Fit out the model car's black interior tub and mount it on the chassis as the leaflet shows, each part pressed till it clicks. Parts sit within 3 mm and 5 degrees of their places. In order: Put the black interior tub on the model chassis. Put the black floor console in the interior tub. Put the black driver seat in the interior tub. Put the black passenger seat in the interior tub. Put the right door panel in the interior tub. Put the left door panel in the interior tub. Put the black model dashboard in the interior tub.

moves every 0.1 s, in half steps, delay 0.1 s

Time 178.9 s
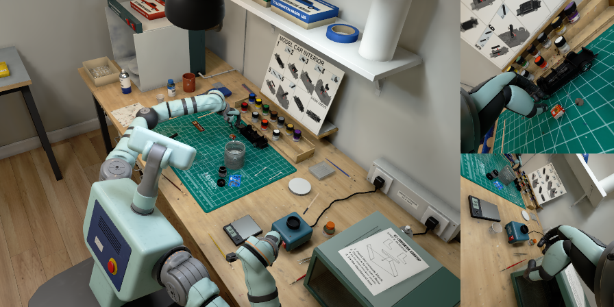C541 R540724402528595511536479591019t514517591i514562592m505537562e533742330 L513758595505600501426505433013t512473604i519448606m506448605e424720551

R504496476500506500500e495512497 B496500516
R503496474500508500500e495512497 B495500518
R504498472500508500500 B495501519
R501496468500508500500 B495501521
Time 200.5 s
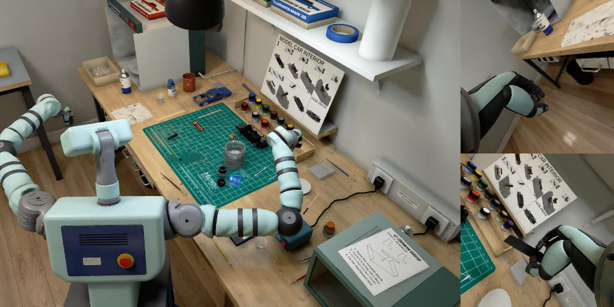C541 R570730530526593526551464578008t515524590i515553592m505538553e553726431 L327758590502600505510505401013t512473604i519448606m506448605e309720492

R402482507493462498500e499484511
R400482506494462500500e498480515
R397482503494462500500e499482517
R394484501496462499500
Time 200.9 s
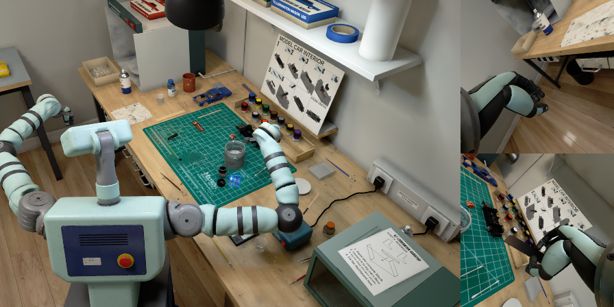C541 R548727532520594528527467591008t515524590i515553592m505538553e553724433 L327758590502600505510505401013t512473604i519448606m506448605e309720493

R392486500496462499500
R391486498496462499500
R393486498496464499500
R398486498496466499500
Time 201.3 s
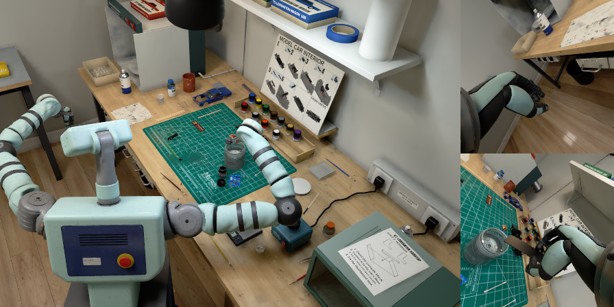C541 R524725532514595529499470596008t515524590i515553592m505538553e553720437 L327758590502600505510505401013t512473604i519448606m506448605e309720492

R420488496498474501500
R445492497500482500500
R472494498t501504498i501495497m500500499
Rt500502499i500496498m500499500
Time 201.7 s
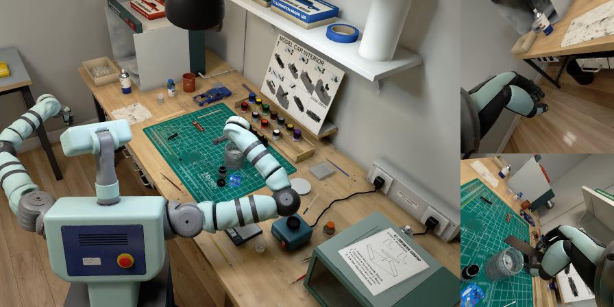C541 R509723532510595530482472594008t515524590i515553592m505538553e552716442 L327758590502600505510505401013t512473604i519448606m506448605e309720492

Ri500497498m500499501
Rm500499503
hold
Rm500500502
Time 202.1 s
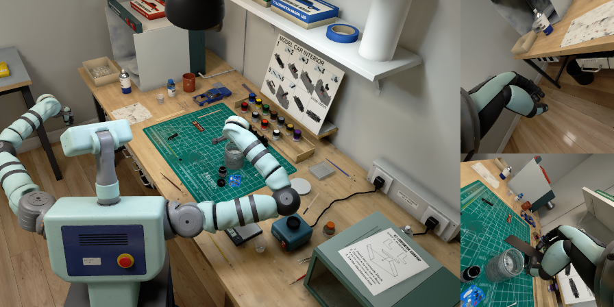C541 R509723532510595530482472594008t515524591i515553592m505537555e552716443 L327758590502600505510505401013t512473604i519448606m506448605e309720492

hold
R501498498
hold
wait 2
B501504497
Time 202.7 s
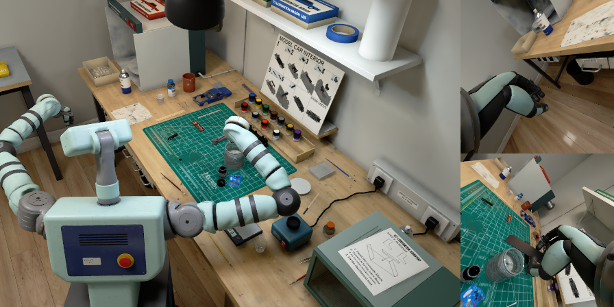C541 R509723532510595530482472594008t515524591i515553592m505537556e552716442 L327758590502600505510505401013t512473604i519448606m506448605e309720492

B502517488
B504531478
B505538473
B505535476
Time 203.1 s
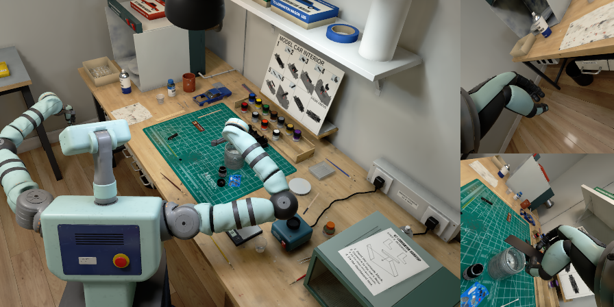C541 R508724530510595530486472595008t515524591i515553592m505537556e546716439 L328758594502600505506505400013t512473604i519448606m506448605e305720497

B503522485
B502508491
B503503482
B506506465
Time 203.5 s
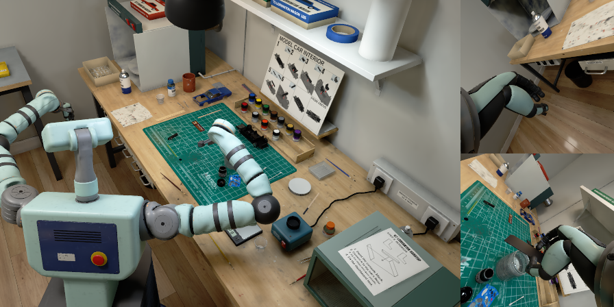C541 R501723526513595529491472596008t515524591i515553592m505537556e537716433 L325759600503600505501505400013t512473604i519448606m506448605e300720504

B508511450
R490494501500498500500 B510513442
B511513440
R499496498500500500500 B510512445
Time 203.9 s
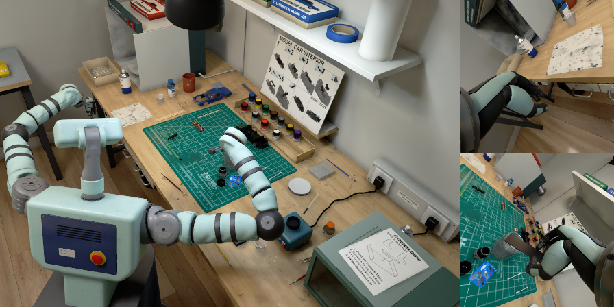C541 R515723514516595527504472596008t515524591i515553592m505537556e536716417 L351758612503600504487505401013t512473604i519448606m506448605e311720521

R503498497 B507510456
B504506473
B502502488
B503502486
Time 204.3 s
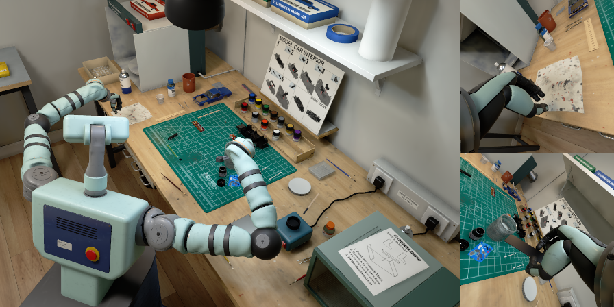C541 R524723502519595525516472595008t515524591i515553592m505537556e533716403 L375758620504600504474505403013t512473604i519448606m506448605e323720535

B507505470
B511507454
B514509443
B515510438
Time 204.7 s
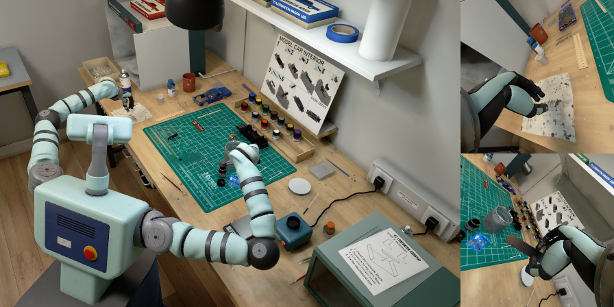C541 R531723494521595523525472593008t515524591i515553592m505537556e530716394 L392758624504600504466505406013t512473604i519448606m506448605e334720544

B514509439
B512508447
B509506460
B505504477
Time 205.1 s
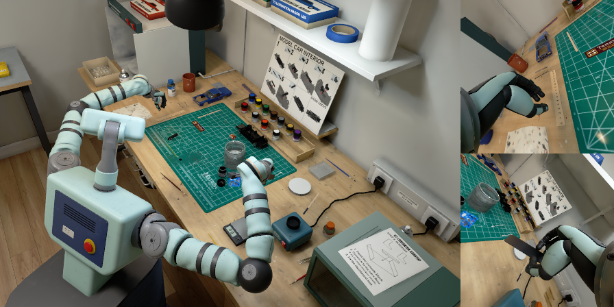C541 R542723475525595519541472587008t515524591i515553592m505537556e523716377 L428758629505600503450505414013t512473604i519448606m506448605e356720560

B503502488
B505503483
B510507468
B515510452
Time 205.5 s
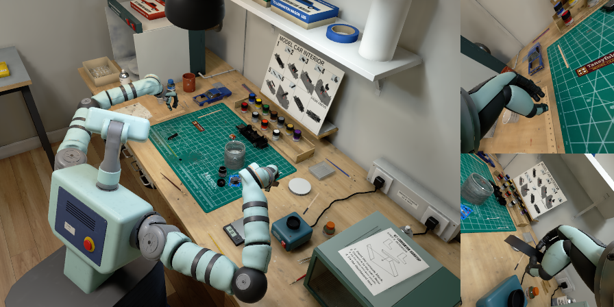C541 R544723468526595518546472584008t515524591i515553592m505537556e520716372 L441758628505600503444505417013t512473604i519448606m506448605e365720565

B519512442
B520512440
B518511446
B513509457
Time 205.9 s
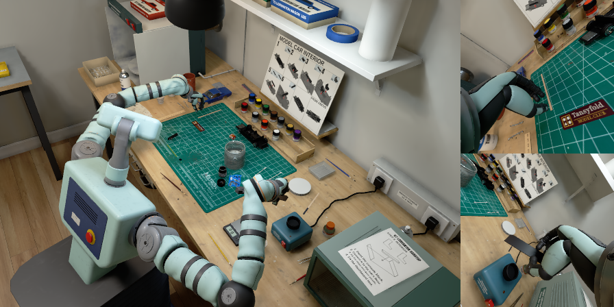C541 R551723452529595513559472575008t515524591i515553592m505537556e511716361 L475759627505600501432504427013t512473604i519448606m506448605e390720577

B508505473
B505503488
B511509491
B522518483
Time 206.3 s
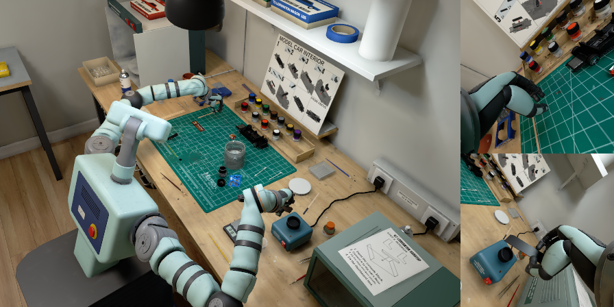C541 R553723442530595510566472570008t515524591i515553592m505537556e505716355 L493758624505600501425505434013t512473604i519448606m506448605e403720581

B529523475
B529523475
B521517483
hold
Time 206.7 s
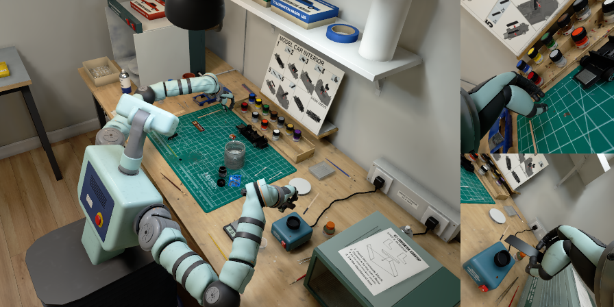C541 R556724447530595508570472566008t515524591i515553592m505537556e503716362 L509760632505600500421504439013t512473604i519448606m506448605e416720594

hold
hold
hold
hold
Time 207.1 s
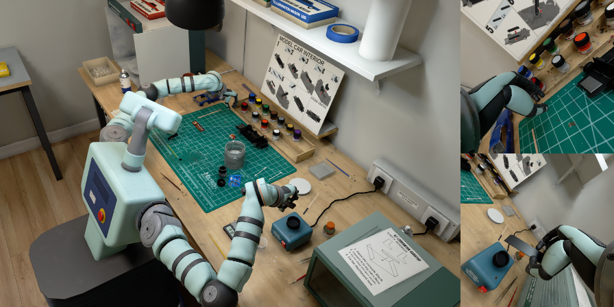C541 R556723446531595508571471564008t515524591i515553592m505537556e502716363 L510756631506600501421505440013t512473604i519448606m506448605e418719597

hold
hold
hold
hold
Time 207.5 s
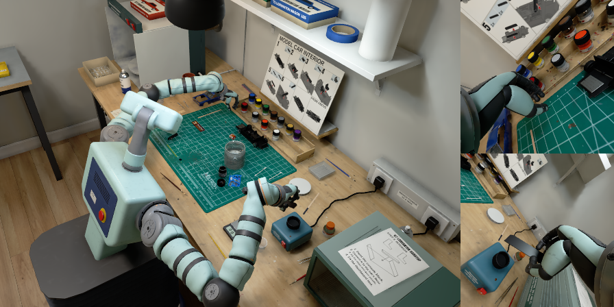C541 R557723447530595508571472565008t515524591i515553592m505537556e502716364 L511758632505600501420505440013t512473604i519448606m506448605e418720597

hold
R503494482506498500500 L506488484500508500500t500502500i501498499m500498500
R507492467515494502500 L513474467498516499500
R508496462522486504500 L522456446498526499500
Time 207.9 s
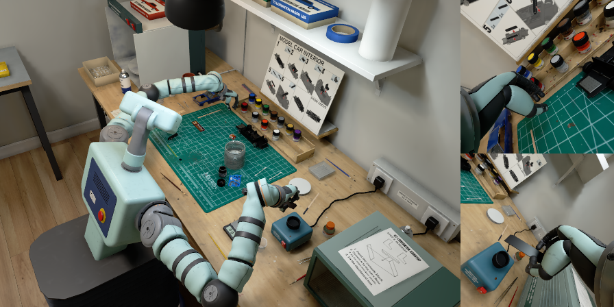C541 R557723446530595510571471565008t515524591i515553592m505537556e501717362 L511757631505600501419505441013t512474604i519448606m506448605e418720596

R509504473526480505500 L528446430497532497500i500499500
R506508498526476505500 L530442423497536497500
R500510523524472504500 L530444423496538495500
R493508541521468500500 L528444423496538495500
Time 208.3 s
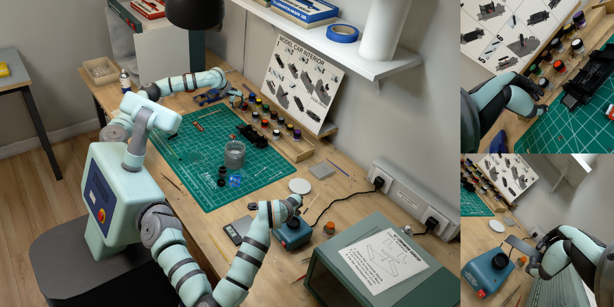C541 R559724442524592531562461568008t515524591i515553592m505537556e497727358 L517747617507600497408505461017t512475604i520446605m506446605e421717595

R488504553520468498500i501497499m500500501 L524444424496538495500
R484500561520468496500 L520442424498538492500
R481496564517468495500t500503498i501496499 L517444422498538492500
R476492569517466495500m500500499 L514446425498536492500
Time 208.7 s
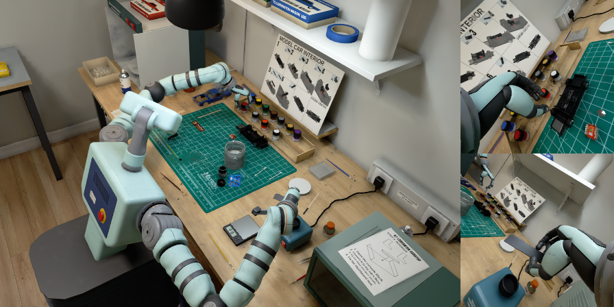C541 R557726453515586549545450574008t515524591i515553592m505537557e500730360 L524735600510599493401509489017t512475604i520446605m506446605e426715593

R471488573517464493500t500504498i500495499m500500498 L512446426499536490500e523486485
R467484574516466491500i500494498 L508448427499536490500
R463482573516466489500t500505497i501494497m500500498 L504448426499536490500
R456480573514466490500m500501498 L502450427499536488500
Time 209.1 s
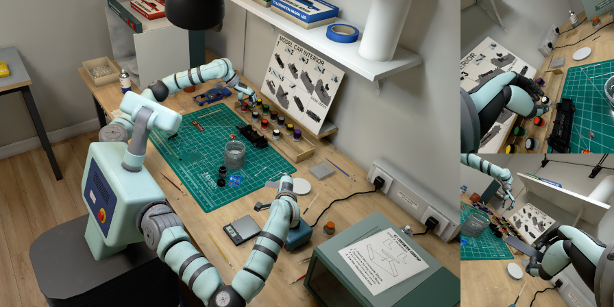C541 R551724470504579562522439576008t515524590i515553593m505537555e508727366 L527724583514599490403515517017t512475604i520446605m506446605e431711590

R452476570513466488500t500505498 L500452427501536487500
R447474567513466486500e566572569 L497454430500536485500
R440472567513466486500e572598585 L495456431498536486500
R439472570512466484500t501504498m500500499e560558585 L495460433498534486500
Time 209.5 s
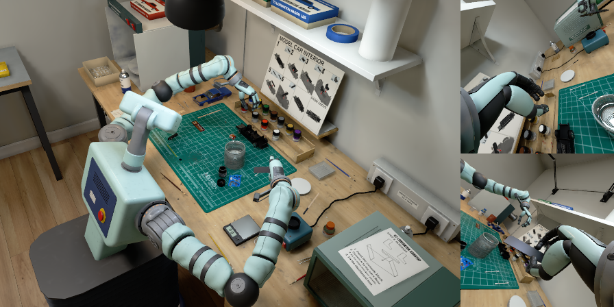C541 R541719485495572569497431572008t514524590i515553592m505538553e518731376 L528713566520597486413524543017t512475604i520446605m506446605e435710587

R437472564511466482500e547528578 L489460432499534484500
R432472559512468484500t501505498 L483462432499534484500
R434474552512470484500 L483466434499534484500
R451480539509478487500 L484470436499534482500
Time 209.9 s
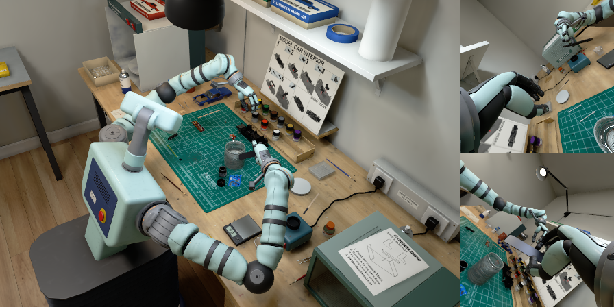C541 R528714500485567573472427562008t515524590i515553592m505538553e529739394 L526706551526594480430533564017t512475604i520446605m506446605e439710585

R470486525506486492500 L482474437498534480500
R482490511503492497500t500504498 L478478438498534480500
R490494503501496498500t500502498i500496498m500500501 L477482440496532480500
R494496502t500502499i500497499m500500502 L472488439496532480500
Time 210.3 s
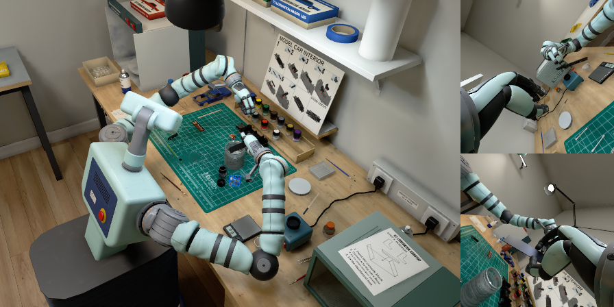C541 R521711506480565574460426554008t515524590i515553592m505538553e533741403 L523700537534590472454542578017t512475604i520446605m506446605e443713583

Rm500499503 L471492442498532480500e514522492
L469500444496532480500e511528495
Rm500499502 L466504447496530478500e513538494
L467510449496530478500e516546491
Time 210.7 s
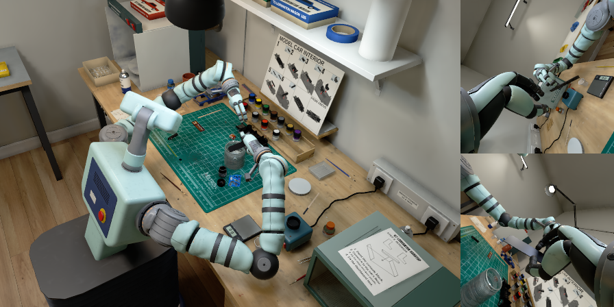C541 R520711506480565574459426554008t515524590i515553592m505537555e533741404 L518699524539583461482549585017t512475604i520446605m506446605e445717582

L467512451496528478500e514544490
L474512462495522483500e510536493
L483506476497514488500e509524493
L488504489
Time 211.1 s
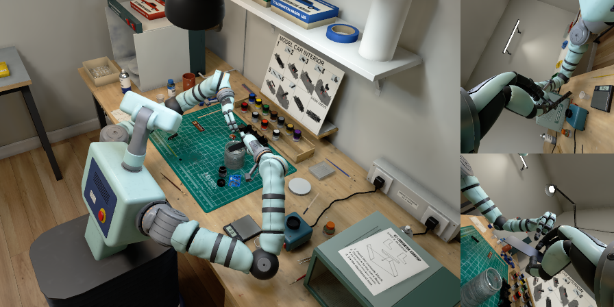C541 R520711506480565574459426554008t515524590i515553592m505537556e533741404 L512701513543575451507552585017t512475604i520446605m506446605e447726580

L493500496499504498500
hold
hold
hold
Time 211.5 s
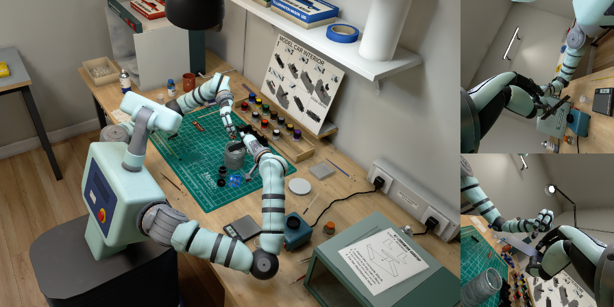C541 R520711506480565574459426554008t515524590i515553592m505537556e533741404 L510702512543574448511552584017t512475604i520446605m506446605e448727580

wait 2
L493514491498502499500
L491530484493504498500
L494536481491506498500
L498534480494506500500
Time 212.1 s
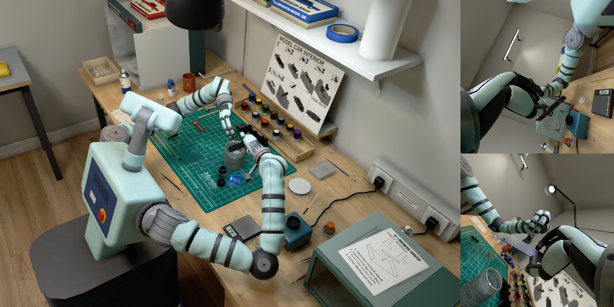C541 R520711506480565574459426554008t515524590i515553592m505537556e533741404 L510706510543573446513554583017t512475604i520446605m506446605e448732580

L503528480
L506520484
hold
L499500498
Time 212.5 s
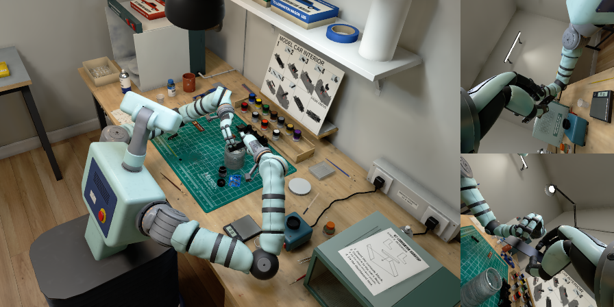C541 R520711506480565574459426554008t515524590i515553592m505537556e533741404 L511712506541571443515557581017t512475604i520446605m506446605e449738578

Lt500497500i500502500m500502500
Lt500495500i500504500m500505500
hold
L496496499t500495500i500504500m500505500
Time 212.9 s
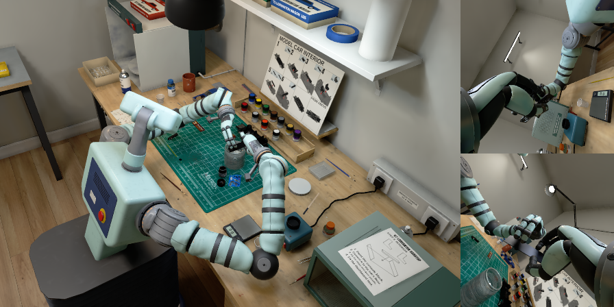C541 R520711506480565574459426554008t515524590i515553592m505537556e533741404 L511713505541571443515557581011t512472605i520448605m506449605e449738578

Lt500495500i500504500m500505500
Lt500495500i500504500m500505500
Lt500495500i500504500m500505500
Lt500495500i500505500m500504500
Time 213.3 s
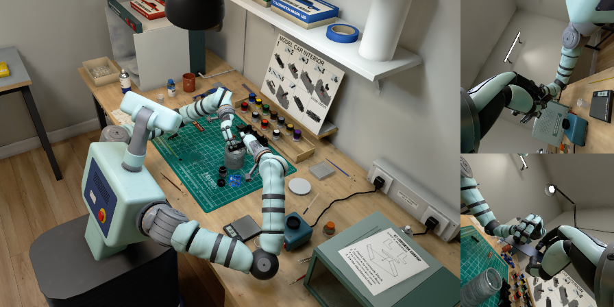C541 R520711506480565574459426554008t515524590i515553592m505537556e533741404 L511713505541571443515557581001t512467605i520453605m506454605e449738578

Lt500500499i500505500m500500499
Lt501496499i499501500m499502499
Lt501491497i499501499m499504498
Lt501487495i499502498m499506497
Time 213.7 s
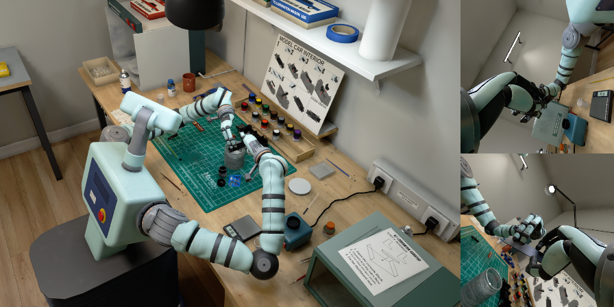C541 R520711506480565574459426554008t514524590i515553592m505537556e533741404 L511713505541571443515557581000t513467605i520455606m505455605e449738578

Li499504498
Li499505498m500507497
Lt501489496
hold
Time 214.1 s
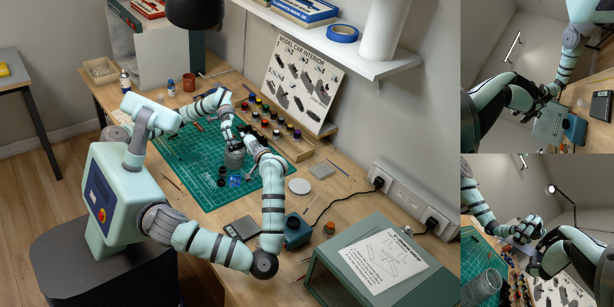C541 R520711506480565574459426554008t515524590i515553592m505537556e533741404 L511713505541571443515557581000t513465604i520455605m506456605e449738578

Rt500501499i501496498m500500501 Lm499506497
Ri501497498
Rt500501500i500499500m500501500
Rt500499500i500501500m500500499
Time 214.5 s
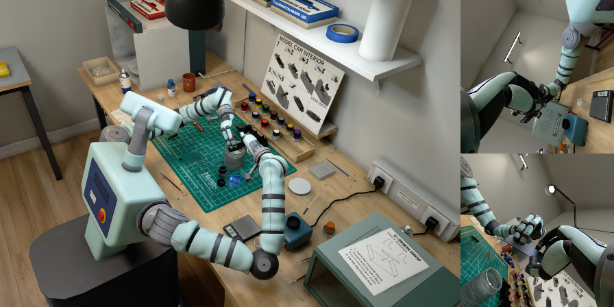C541 R520711506480565574459426554008t515524591i515553592m505537557e533741404 L511713505541571443515557581000t513465604i520455605m506456605e449738578

Ri500502500
Rt500498500i500503500
Rt499494500i499507500m500500502
Rt499493501i499508500m500500504
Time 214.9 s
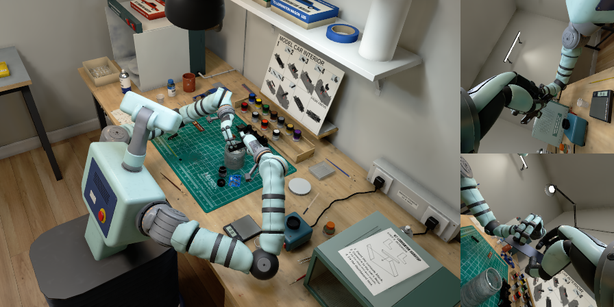C541 R520711506480565574459426554011t515522591i515555592m505537556e533741404 L511713505541571443515557581000t513465604i520455605m506456605e449738578

Rt499495500i499506499m500500505
Rm500500504
hold
R497494497
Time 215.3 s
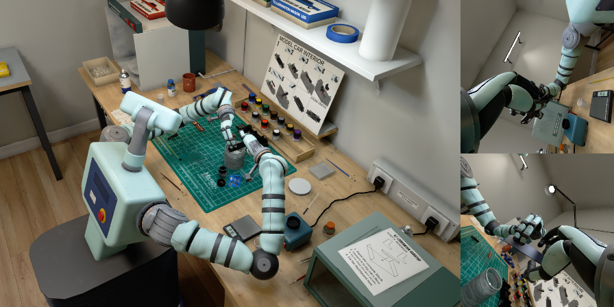C541 R520711506480565574459426554020t514517591i514562591m505536561e533741404 L511713505541571443515557581000t513465604i520455605m506456605e449738578

R502484485m500500501
R504472472
R505468467
R504470470
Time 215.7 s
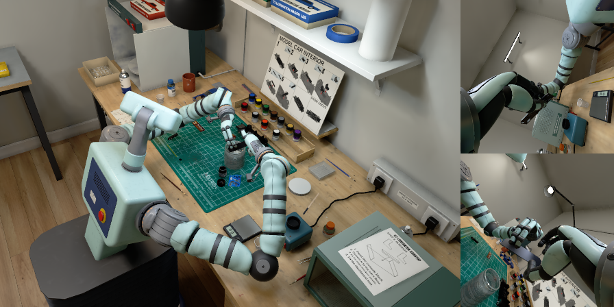C541 R521707502481565574459426554020t514517591i514562591m505536562e533739402 L511713505541571443515557581000t513465604i520455605m506456605e449738578

R501482483e501506502
R498492494e502510508
R498496501e502506506
Re501504504
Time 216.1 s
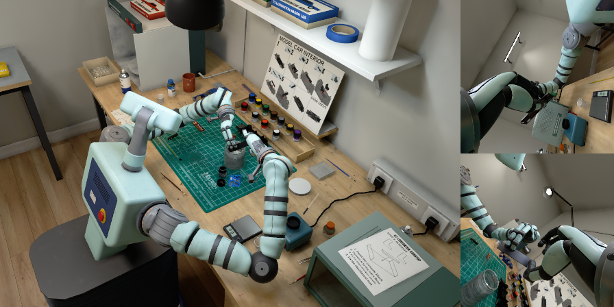C541 R522704499480565574459426554020t514517591i514562591m505536562e532739400 L511713505541571443515557581000t513465604i520455605m506456605e449738578

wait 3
R496498501
hold
hold
R491496492494504500500 L496498507501494504500
R486496481487506498500 L494502516505488509500
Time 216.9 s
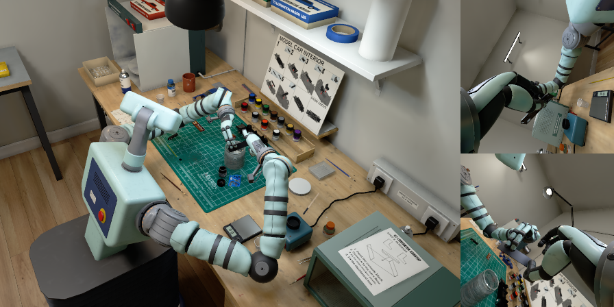C541 R522704499480565574459426554020t514517591i514562591m505536562e532739400 L511713505541571443515557581000t513465604i520455605m506456605e449738578

R478494469479510493500 L491504526508482514500
R474494460473514491500 L489506534512476519500
R472494454469518492500 L490508538514474519500
R474496451469520492500 L493510540514472519500
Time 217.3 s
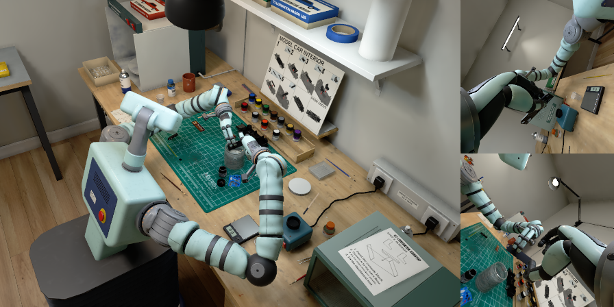C541 R519704492489576564461437567020t514517591i514562591m505536562e529728391 L510714511540578453498553585000t513465604i520455605m506456605e444734583

R475498451468520490500e460438455 L493510540514468519500
R477500448470520490500e460450464 L495510539513468517500
R479502448473524491500e460464464 L498512542510468514500
R482508445475526493500e474490474 L498514542510466512500
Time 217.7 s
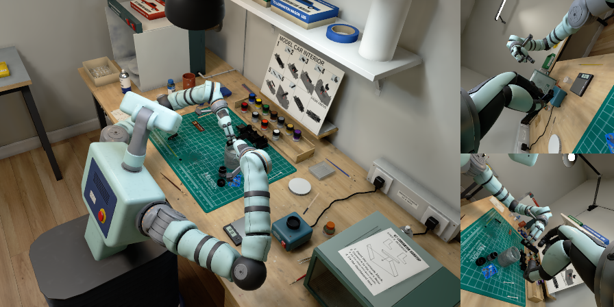C541 R514705481503589546470457585020t514517591i514562591m505536562e519714380 L509718520537588470471542586000t513465604i520455605m506456605e437727589

R487516441478528496500 L500516544510466512500
R495520439482532497500 L503518547507464510500
R499522438484534496500 L508520550504464507500
R499522440486534496500 L512522551502464506500
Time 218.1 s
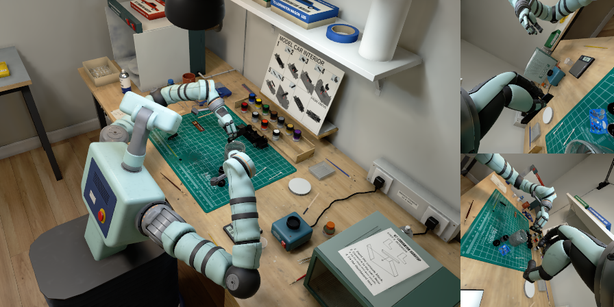C541 R513709468515594529489472595020t514517591i514562591m505536562e516718376 L510722531535592485446533577000t513465604i520455605m506456605e429722592

R507526444488536495500 L515524552499462504500t500489496
R519534449491536496500 L516524554498462501500
R530540458496536499500 L518524555498462501500
R536544467498534501500 L518526555498462501500
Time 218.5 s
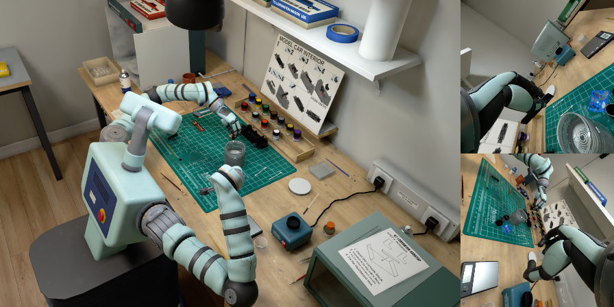C541 R516715455524596517515479597020t514517591i514562591m505536562e515727373 L513728543535593495425531559000t512465604i520455605m506456605e423721595

R533536476500526500500 L517526553498464499500
R521522486500516500500 L517526553498464499500
R509510493498510501500 L518526555498462499500
R503502497 L520526555496462499500
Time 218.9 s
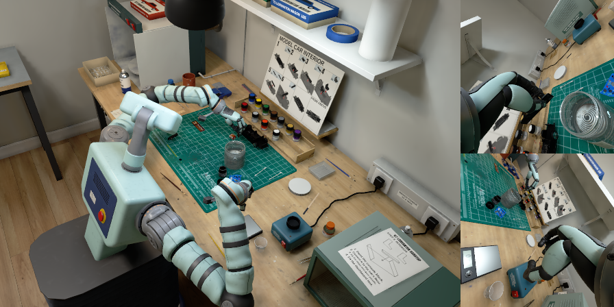C541 R523723450527596512534479592020t514517591i514562591m505536562e513737371 L518734555535593503412532535000t512465604i520455605m506456605e420722596

L524528555494464502500
L530528554493464504500
L534530555492464509500
L536530554491466511500
